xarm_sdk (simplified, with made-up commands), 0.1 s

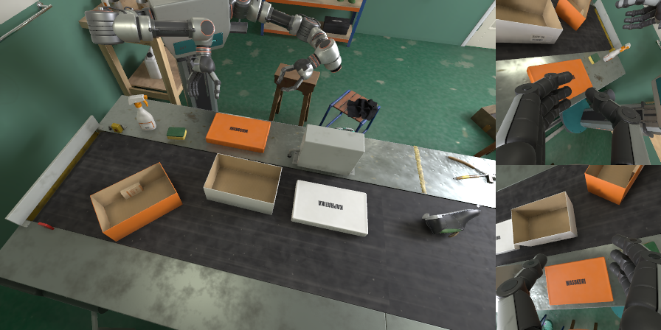R 527 -99 348, 50 -25 -83, -68 -71 -19, 94, tips 0 -56 145, 23 55 147, 0 55 147, -23 55 147. L 571 251 317, -7 -84 -54, -79 -28 54, 19, tips 0 19 145, 23 -18 147, 0 -18 147, -23 -18 147. Base. Camera 1353 -269 1038, -51 23 -83, 40 92 0
right.set_servo_cartesian([526.8, -98.6, 348.3, -166.8, -31.8, -50.6])
right.set_gripper_position(631)
right.move_thumb(0.0, -56.3, 145.4)
right.move_index(23.0, 55.3, 146.8)
right.move_middle(0.0, 55.0, 146.8)
right.move_ring(-23.0, 55.3, 146.8)
left.set_servo_cartesian([570.6, 251.5, 317.0, 134.9, -39.9, -37.6])
left.set_gripper_position(130)
left.move_thumb(0.0, 19.4, 144.8)
left.move_index(23.0, -17.7, 146.5)
left.move_middle(0.0, -17.6, 146.5)
left.move_ring(-23.0, -17.6, 146.7)
base.move(0.0, 0.0, 0.0)

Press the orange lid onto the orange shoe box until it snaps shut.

right.set_servo_cartesian([527.3, -97.8, 348.3, -166.9, -31.8, -50.6])
right.set_gripper_position(635)
right.move_thumb(0.0, -56.7, 145.4)
right.move_index(23.0, 55.1, 146.7)
right.move_middle(0.0, 55.3, 146.7)
right.move_ring(-23.0, 55.2, 146.7)
left.set_servo_cartesian([571.2, 252.5, 316.4, 134.9, -39.9, -37.6])
left.set_gripper_position(131)
left.move_thumb(0.0, 20.0, 144.4)
left.move_index(23.0, -17.6, 146.7)
left.move_middle(0.0, -18.3, 146.3)
left.move_ring(-23.0, -18.0, 146.8)
base.move(-26.1, -35.3, 0.2)
